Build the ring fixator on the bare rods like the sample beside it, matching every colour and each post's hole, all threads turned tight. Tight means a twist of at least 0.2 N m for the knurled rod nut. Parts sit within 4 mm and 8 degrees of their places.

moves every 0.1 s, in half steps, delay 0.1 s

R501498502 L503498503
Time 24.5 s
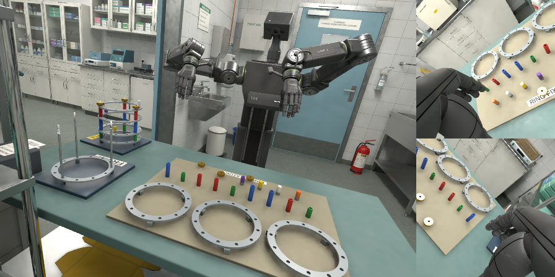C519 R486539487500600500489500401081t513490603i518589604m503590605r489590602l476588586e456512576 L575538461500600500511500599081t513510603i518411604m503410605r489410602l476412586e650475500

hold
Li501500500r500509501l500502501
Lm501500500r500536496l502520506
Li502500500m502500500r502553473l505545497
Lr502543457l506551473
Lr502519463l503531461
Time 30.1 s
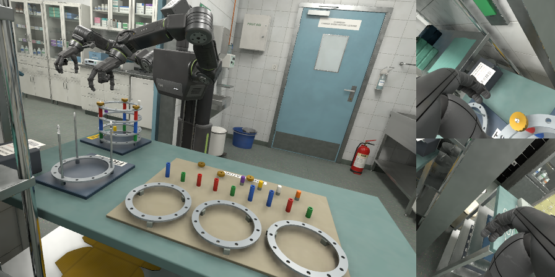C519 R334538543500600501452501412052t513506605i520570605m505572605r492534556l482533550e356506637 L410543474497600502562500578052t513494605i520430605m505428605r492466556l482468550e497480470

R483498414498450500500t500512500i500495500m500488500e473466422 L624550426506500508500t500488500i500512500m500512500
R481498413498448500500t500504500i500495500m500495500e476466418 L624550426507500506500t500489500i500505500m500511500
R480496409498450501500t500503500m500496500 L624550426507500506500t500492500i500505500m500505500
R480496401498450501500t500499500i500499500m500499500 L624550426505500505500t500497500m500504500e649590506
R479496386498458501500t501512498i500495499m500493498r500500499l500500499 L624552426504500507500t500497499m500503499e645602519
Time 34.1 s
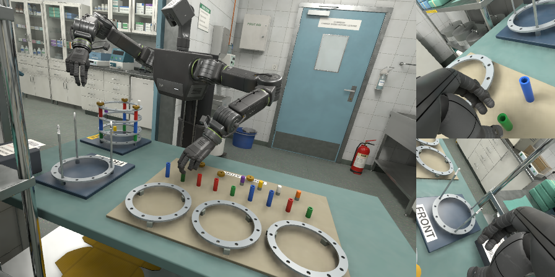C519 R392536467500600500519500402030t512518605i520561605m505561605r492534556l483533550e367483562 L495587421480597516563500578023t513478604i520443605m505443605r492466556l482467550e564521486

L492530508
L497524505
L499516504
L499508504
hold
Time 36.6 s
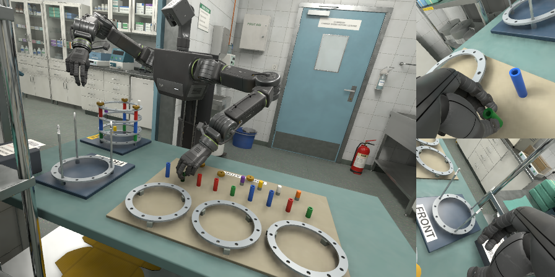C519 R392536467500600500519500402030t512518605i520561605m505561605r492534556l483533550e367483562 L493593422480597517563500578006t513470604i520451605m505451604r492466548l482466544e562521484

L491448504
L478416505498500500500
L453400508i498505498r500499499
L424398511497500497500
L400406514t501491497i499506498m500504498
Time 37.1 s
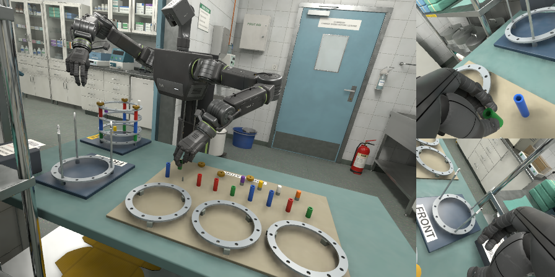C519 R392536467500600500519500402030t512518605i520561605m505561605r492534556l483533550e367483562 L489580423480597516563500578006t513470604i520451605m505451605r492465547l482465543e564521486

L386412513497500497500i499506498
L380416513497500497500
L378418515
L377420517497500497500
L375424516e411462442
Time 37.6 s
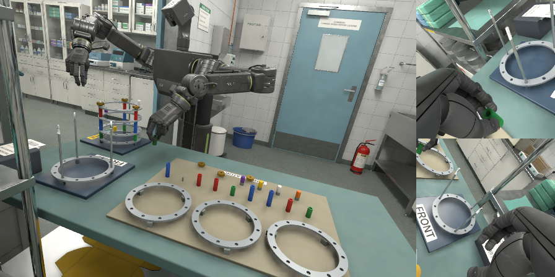C519 R392537467500600500519500402030t512518605i520561605m505561605r492534556l483533550e367483562 L466563425482597514563500578006t513470604i520451605m506451604r492464547l482465543e554514477

L371430517497500497500e402462444
L367438516497500497500e393458449
L363446517497500497500
L361454517497500497500
L361460517497500497500
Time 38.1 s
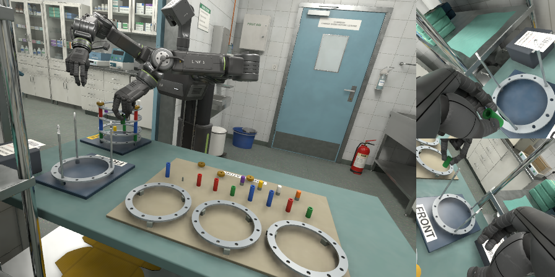C519 R392536467500600500519500402030t512518605i520561605m505561605r492534556l483533550e367482562 L437550427485598512563500578006t513470604i520451605m506451604r492464547l482465543e530504465

L358464518
L361468517496500499500e363468487
L363472517497500497500
L383484516
L417504512496500499500
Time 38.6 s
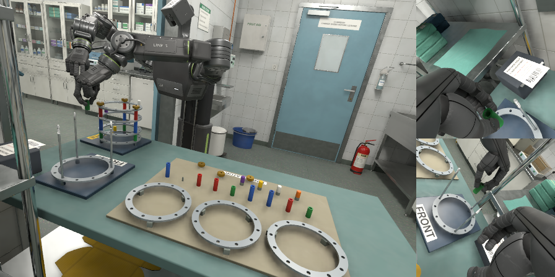C519 R392536467500600500519500402030t512518605i520561605m505561605r492534556l483533550e368482562 L410544430488599511563499578006t513470604i520451605m506451604r492464547l482465543e504498462

L453516508
hold
hold
hold
hold
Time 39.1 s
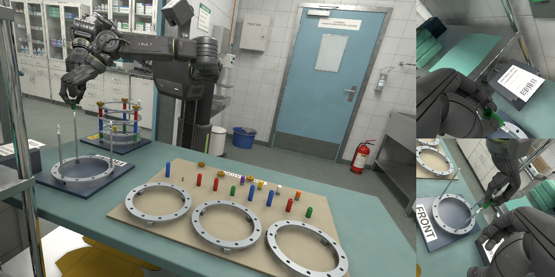C519 R392536467500600500519500402030t512518605i520561605m505561605r492534556l483533550e367482562 L404546430488599510563500578006t513470604i520451605m506451604r492464547l482465543e498499462

hold
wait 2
L503500503
hold
hold
L501498502
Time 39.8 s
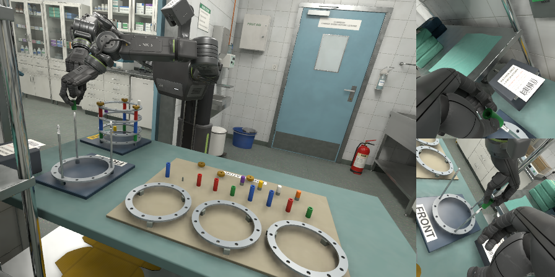C519 R392536467500600500519500402030t512518605i520561605m505561605r492534556l483533550e367482562 L404546430488599510563500578006t513470604i520451605m506451604r492464547l482465543e498499462

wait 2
L501500504493500503500
L503502505487500503500
L503506507487500503500
L503510505
L501514504496500501500
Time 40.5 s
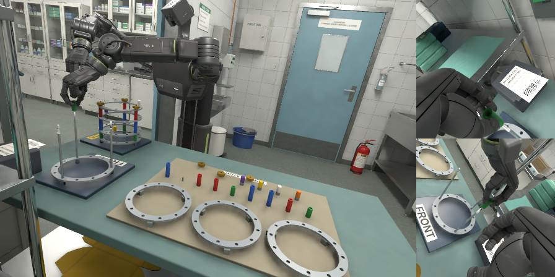C519 R392536467500600500519500402030t512518605i520561605m505561605r492534556l483533550e367482562 L404547430486599504563506578006t513470604i520451605m506451604r492464547l482465543e500499462

L501520502500500502500
L502530500508500510500
L504542501516502520500e520532492
L506560499522502530500
L506580499524502530500
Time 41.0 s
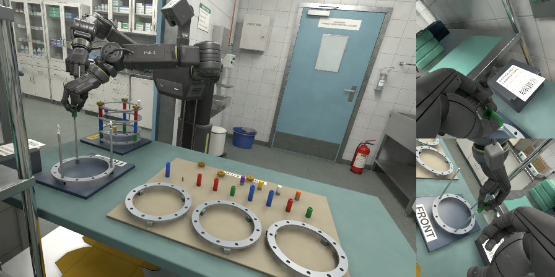C519 R392536467500600500519500402030t512518605i520561605m505561605r492534556l483533550e367482562 L404554430478597510563507578006t513470604i520451605m506451604r492464547l482465543e503504461

L504602499517502522500
L502616500t501493498i499505498m499504498
L501612502e488554497
L501596502501500502500t501491497i499506498e484544498
L501580502e482534500
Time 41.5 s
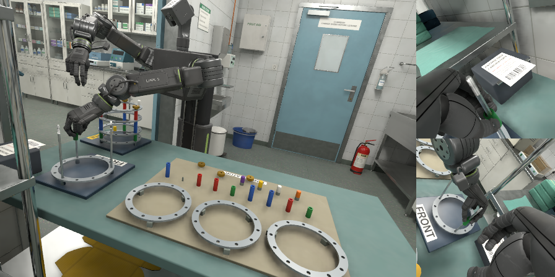C519 R392536467500600500519500402030t512518605i520561605m505561605r492534556l483533550e367482562 L404575430469593518563507577006t513470604i520451605m505452604r492464547l482465543e503515459

Re499508498 L503568503e485534501
L501552502
L501538504
L501526502
L501516502
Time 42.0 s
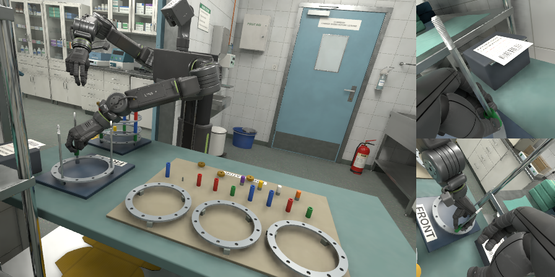C519 R392536467500600500519500402030t512518605i520561605m505561605r492534556l483533550e367483562 L404585430468593518563507577006t514470604i520451605m505452604r492464547l482465543e502520460

hold
Lt500493498i499505498m500502499
Lt500498500i500502500m500501500
Lt500501500i500499500m500499500
Lt500501500i500499500m500498500
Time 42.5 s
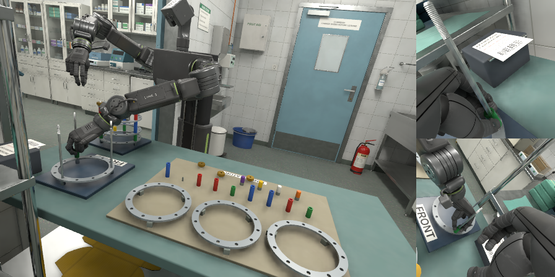C519 R392536467500600500519500402030t512518605i520561605m505561605r492534556l483533550e367483562 L405587430468593518563507578008t514471605i520450606m505451604r492464547l482465543e502521460

Lt500502500i500498500m500498500
Lt500502500i500497500m500497500
Lt500506500i500494500m500494501r500501501l500500501
Lr500502503l500500502
Lt499504500r500501505l500502504
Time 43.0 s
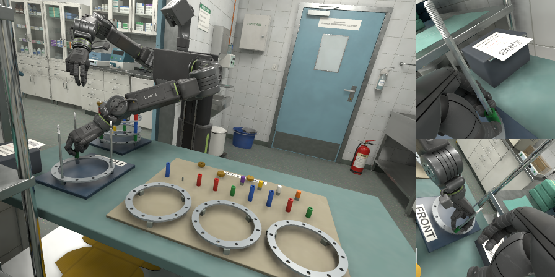C519 R392536467500600500519500402030t512518605i520561605m505561605r492534556l483533550e367483562 L405587430468593518563507578019t513476605i520444605m505445605r492465548l481465544e502521460

Lm501498501l500501502
Lr500500502l501501504
Lr500500502l501501503
hold
Lr500500502
Ll500500501
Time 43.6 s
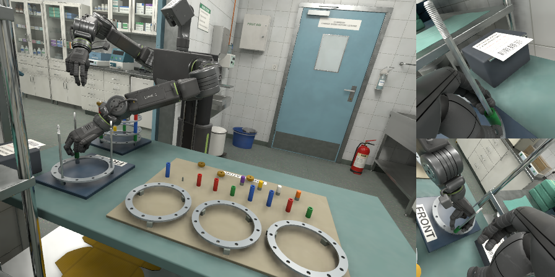C519 R392536467500600500519500402030t512518605i520561605m505561605r492534556l483533550e367483562 L405587430468593518563507578022t513478605i520443605m506443606r492466554l482467549e502521460

Lr500500502
hold
L502492500
L504478493
L510450482
L516420467
L524394458
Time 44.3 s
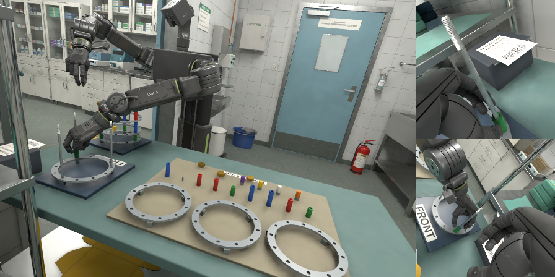C519 R392536467500600500519500402030t512518605i520561605m505561605r492534556l483533550e367483562 L406581427468593518563507578022t513478605i520443605m506443606r492466556l482467550e503518459

L534380452e525452500
L549376458e540450503
L565378466500502498500
L585390477499504498500
L602400485499506498500
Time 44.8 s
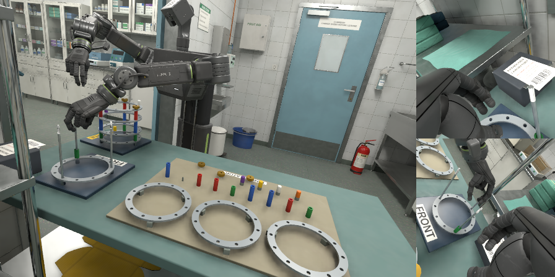C519 R392537467500600500519500402030t512518605i520561605m505561605r492534556l483533550e367483562 L416557418469593518563506577022t513478605i520443605m506443606r492466556l482467550e513509460

L617416490499506496500
L629436493499506496500
L635462492499506496500
L640488491499506496500
L642512492501506494500e594518538
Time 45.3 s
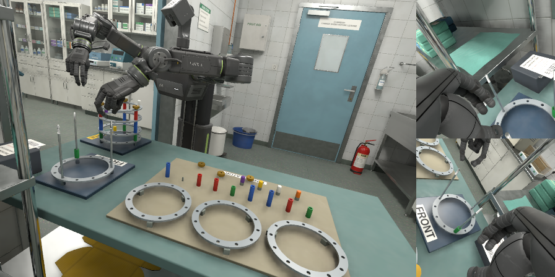C519 R392536467500600500519500402030t512518605i520561605m505561605r492534556l483533550e367483562 L438546416471594518566506575022t513478605i520443605m506443606r492466556l482467550e529508464

L640532491501506494500
L637544493501506494500
L635548492499506496500
L635550492499506496500
L635552492499506496500
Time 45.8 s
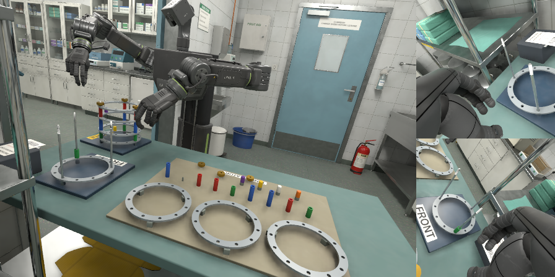C519 R392536467500600500519500402030t512518605i520561605m505561605r492534556l483533550e367483562 L469554414475595519569504572022t513478605i520443605m506443606r492466556l482467550e550514474

L635552492
L635552492499504496500
L635552492499504496500
L635550492499506494500
L636550490
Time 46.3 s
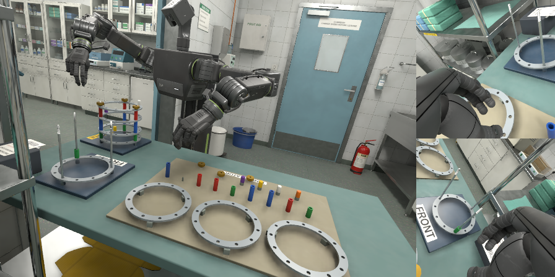C519 R392536467500600500519500402030t512518605i520561605m505561605r492534556l483533550e367483562 L496565411478596519572503570022t513478605i520443605m506443606r492466556l482467550e561518483

L636550490499506496500
L635550492499506496500
L635550492499506496500
L627556492499504496500
L610562495499504496500
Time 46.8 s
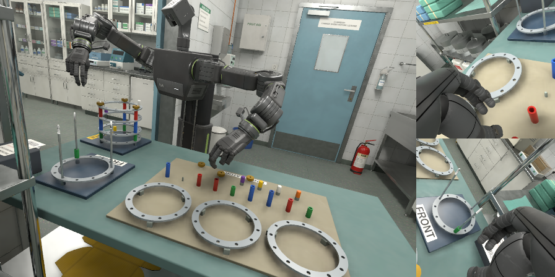C519 R392536467500600500519500402030t512518605i520561605m505561605r492534556l483533550e367483562 L524575409481596520574501567022t513478605i520443605m506443606r492466556l482467550e564519486

L581564496
L549558499
L525544500
L510526502499500498500
hold
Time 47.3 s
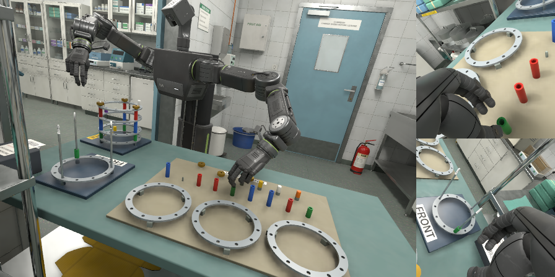C519 R392537467500600500519500402030t512518605i520561605m505561605r492534556l483533550e367483562 L535586408482596520575500566022t513478605i520443605m506443606r492466556l482467550e561520483

hold
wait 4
L497496503
hold
hold
hold
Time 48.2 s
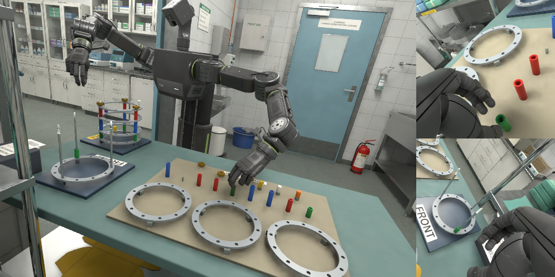C519 R392536467500600500519500402030t512518605i520561605m505561605r492534556l483533550e367483562 L534587408483597520575500566022t513478605i520443605m506443606r492466556l482467550e561520483

L494508509
L491518512
L491526510
L494528507
L497522503
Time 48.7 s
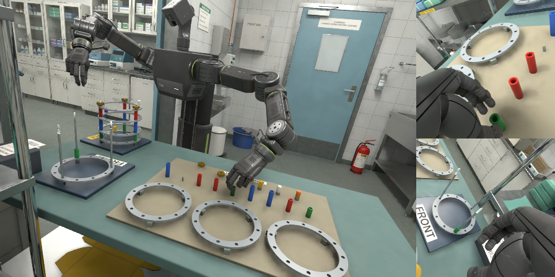C519 R392536467500600500519500402030t512518605i520561605m505561605r492534556l483533550e367483562 L533591409483597520575500566022t513478605i520443605m506443606r492466556l482467550e561521483

L499516504
hold
L499502504
hold
Lt500497500i499503500m500503500
Lt500495500i499506500m500506500
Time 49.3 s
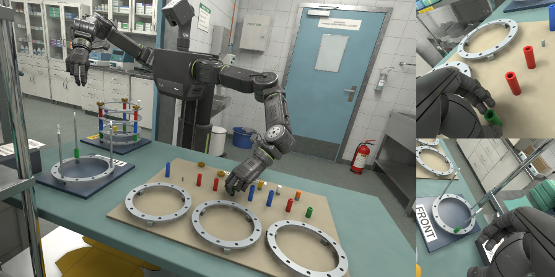C519 R392536467500600500519500402030t512518605i520561605m505561605r492534556l483533550e367483562 L533593409483597520575500566022t513478605i520443605m506443606r492466556l482467550e560521482

Lt500495500i500506500
Lt500495500i500506500m500506500
Li500502500m500502500
Lt500495499i500503499m500503499r500500499
Lt501491497i499505498m499504498r500500497l500500498
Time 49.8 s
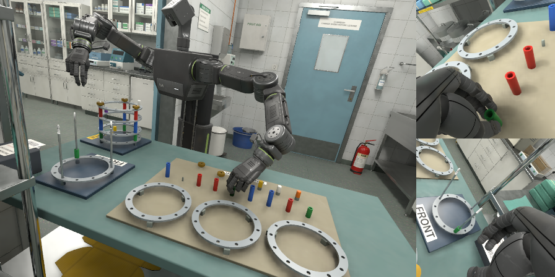C519 R392536467500600500519500402030t512518605i520561605m505561605r492534556l483533550e367483562 L533593409483597520575500566009t513472605i520450606m506450606r492466556l482467550e560521482

Lt501489496i499506498m499506497l501500498
Ll501500498
Lt501490497i499507498r500500498l501500498
Lm500505498r500500498l500500498
Lr500500498l500500498
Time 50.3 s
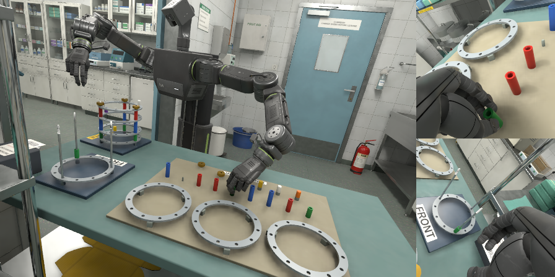C519 R392536467500600500519500402030t512518605i520561605m505561605r492534556l483533550e367483562 L533593409483597520575500566006t513470604i520451605m505452605r492466552l483467547e560521482

Lr500500498l500500498
hold
Lr499500498l500499498
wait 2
L499482504r500499499l500499499
L495462503
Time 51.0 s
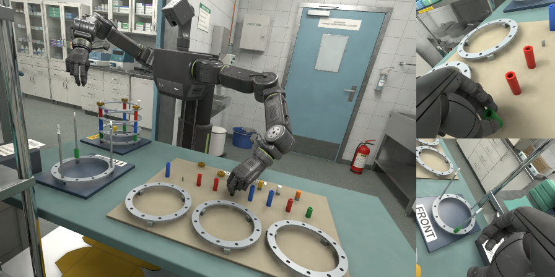C519 R392536467500600500519500402030t512518605i520561605m505561605r492534556l483533550e367483562 L533593409483597520575500566006t512470604i520452605m505452605r491466548l482466544e560521482

L477432501498498500500
L453410499498496500500
L419412496499494498500r500499499
L391426493499492498500
L369440490499490498500
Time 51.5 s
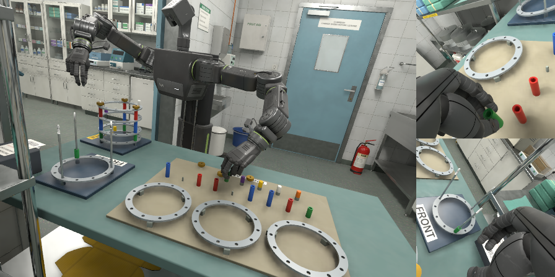C519 R392536468500600500519500402030t512518605i520561605m505561605r492534556l483533550e367483562 L525580409483597519574500567006t512470604i520452605m505452605r492465547l482465543e563519485

L359448488496488499500
L357450489496488499500
L356450491496488499500
L356450491496488499500
L356450491497488497500
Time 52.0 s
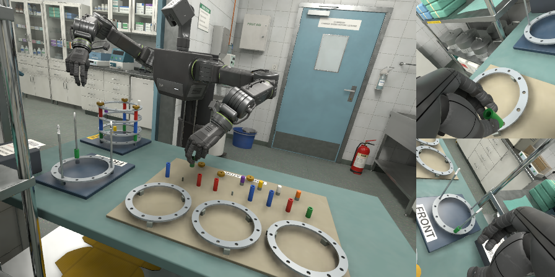C519 R392536467500600500519500402030t512518605i520561605m505561605r492534556l483533550e367483562 L497570406484597516568499573006t512470604i520452605m505452605r492464547l482465543e558518480

Re500502498 L357452489497488497500e428482446
L357452489499488498500e418476446
L357450489496488499500
L358450492496488499500
L358450492496488499500
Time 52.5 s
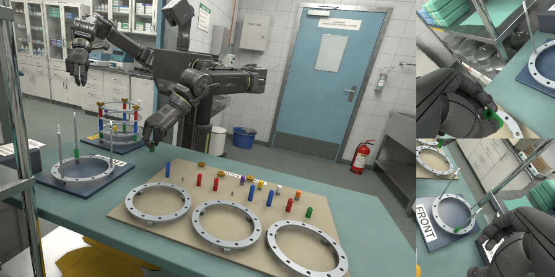C519 R392537467500600500519500402030t512518605i520561605m505561605r492534556l483533550e367483562 L468560403485598513562499578006t512470604i520452605m505452605r492464547l482465543e544515470

L358452492497488497500
L356452491497488497500
L356452491497488497500i498507497r500499500
L356452491497488497500e359470480
L356452491496488499500e352470490
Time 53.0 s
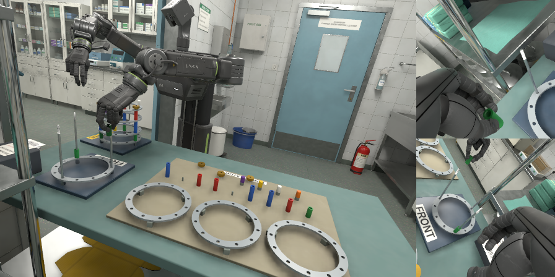C519 R392536467500600500519500402030t512518605i520561605m505561605r492534556l483533550e367483562 L437550400486598511555499584006t512470604i520452605m505452605r492464547l482465543e516509461

L358452492496488499500
L366458492496488499500m500503499
L397480495
L433504499498494500500
L467514501498496500500
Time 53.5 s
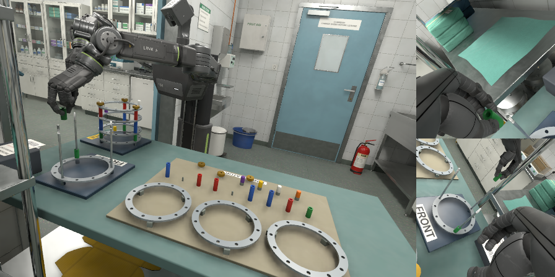C519 R392537467500600500519500402030t512518605i520561605m505561605r492534556l483533550e367483562 L414544398486599508549499587006t512470604i520452605m505452605r492464547l482465543e493505461

hold
hold
hold
hold
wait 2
L503498505
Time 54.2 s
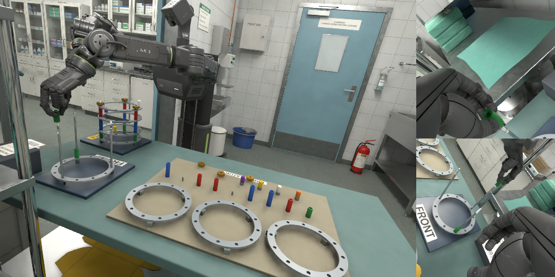C519 R392536467500600500519500402030t512518605i520561605m505561605r492534556l483533550e367483562 L411546397486599508548500588006t512470604i520452605m505452605r492464547l482465543e487506462

L505498505
hold
hold
hold
hold
L501500504492500498500
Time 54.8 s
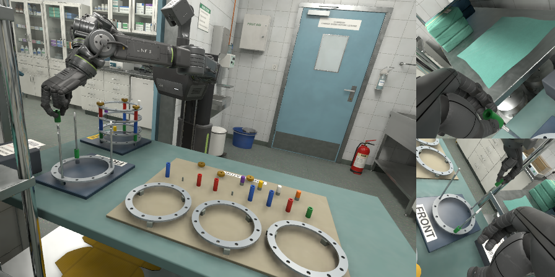C519 R392536467500600500519500402030t512518605i520561605m505561605r492534556l483533550e367483562 L411546397486599508548500588006t512470604i520452605m505452605r492464547l482465543e488506462

L501504506486500499500t503489496
L501506506
L501510506
L501514504
L501520504500500502500
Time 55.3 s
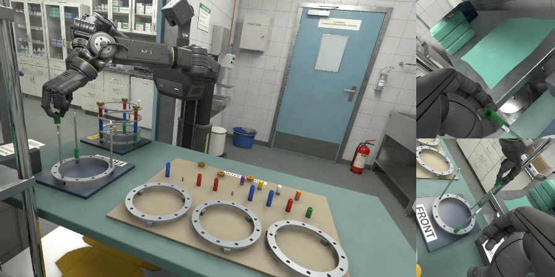C519 R392536467500600500519500402030t512518605i520561605m505561605r492534556l483533550e367483562 L411548397487599502548505588005t513470604i520451605m505452605r492464547l482465543e490506462

L503530503506502512500
L506542501511502523500
L508562500517502533500
L508580500519502535500t501490497i498508497m500504498e522562493
L504602501515502526500e509566498
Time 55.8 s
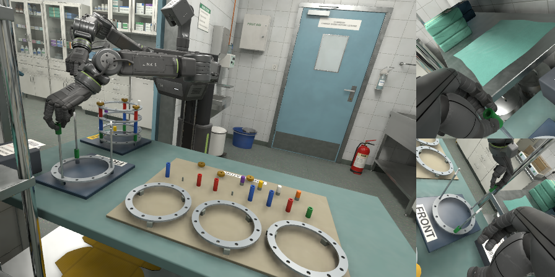C519 R392536467500600500519500402030t512518605i520561605m505561605r492534556l483533550e367483562 L412556397475596508548505587006t513470604i520451605m505452605r492464547l482465543e494511461

L502614500e493568503
L501610502e483560504
L501596502
L501580504
L501566504
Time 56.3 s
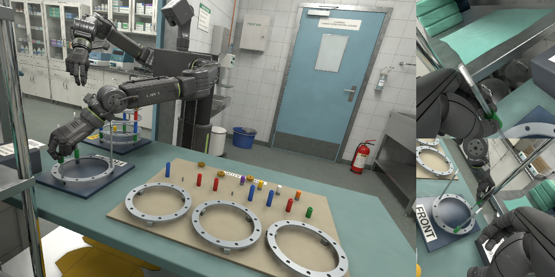C519 R392536467500600500519500402030t512518605i520561605m505561605r492534556l483533550e367483562 L412578397467593513549505587006t513471604i519452605m505453605r492464547l482465543e494525461

L501552504
L501540504
L501526504
L501516502
hold
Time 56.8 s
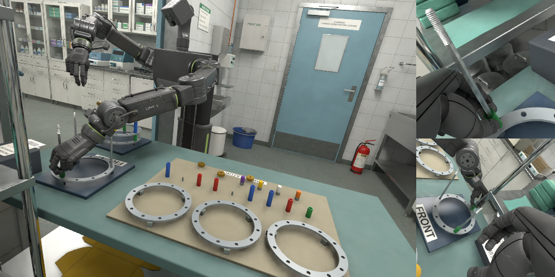C519 R392536467500600500519500402030t512518605i520561605m505561605r492534556l483533550e367483562 L412586397467593513549505587006t513471604i519452605m505453605r492464547l482465543e492529462

Lt501491497i499505498m500502499
Lt500497499i500502499m500501500
Lt500501500i500499500m500499500
Lt500501500i500499500m500498500
L501498504t500502500i500498500m500497500
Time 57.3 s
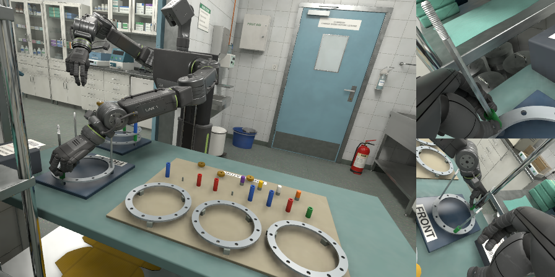C519 R392536467500600500519500402030t512518605i520561605m505561605r492534556l483533550e367483562 L412587397467593513549505587009t513473604i520450605m505452605r492464547l482465543e491530462

Lt500502500i500498500m500497500
Lt500505500i500494500m500494500r500501501l500500501
Li500494500m500494500r500500503l500501503
Lr500502505
Lr500501503l501501504
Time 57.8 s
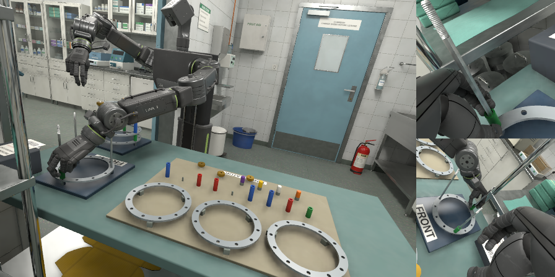C519 R392536467500600500519500402030t512518605i520561605m505561605r492534556l483533550e367483562 L412587397467593513549505587020t512477604i520444605m505445605r492464549l482466545e491530462

Lm501499500r500502503
Lr500501503l500501503
hold
Lr500500502
Ll500500501
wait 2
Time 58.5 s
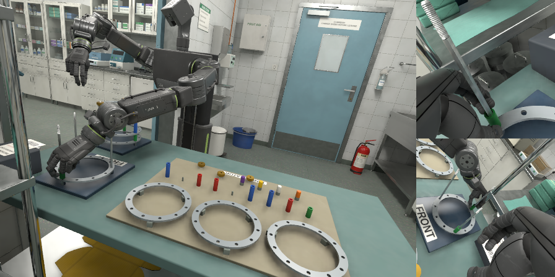C519 R392536467500600500519500402030t512518605i520561605m505561605r492534556l483533550e367483562 L412587397467593513549505587022t512478604i520443605m506443605r492466555l482467550e491530462

hold
hold
L501496506
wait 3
L508484500
L522468495500498500500
